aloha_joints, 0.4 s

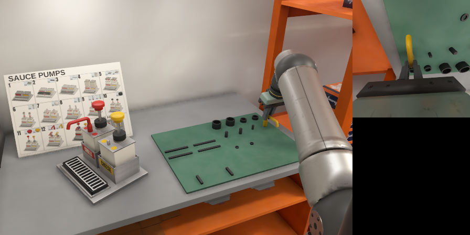R joints 22 66 -23 52 37 53 -49, 702 -365 858, 30 0 -95, 0 100 0, 10. Torso joints 518. Camera -176 382 1458, 81 -32 -48, -37 -93 -1
[0.386, 1.158, -0.396, 0.901, 0.650, 0.932, -0.852, 0.09, 0.518]

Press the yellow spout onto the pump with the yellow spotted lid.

[0.343, 1.084, -0.444, 0.966, 0.672, 0.953, -0.838, 0.00, 0.520]
